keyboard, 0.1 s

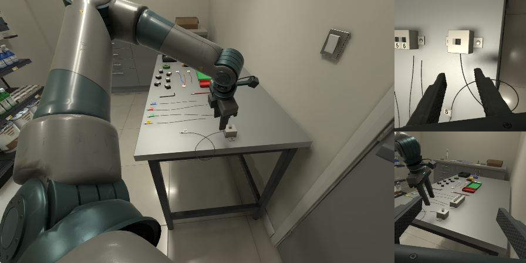R 403 226 236, -46 9 88, 89 6 46, 128. L 87 385 521, 5 92 39, 28 36 -89, 48. Camera 489, 0 64 77, 100 0 0

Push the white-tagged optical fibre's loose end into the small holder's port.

L> a3 r6 s1 k1 q1 l3
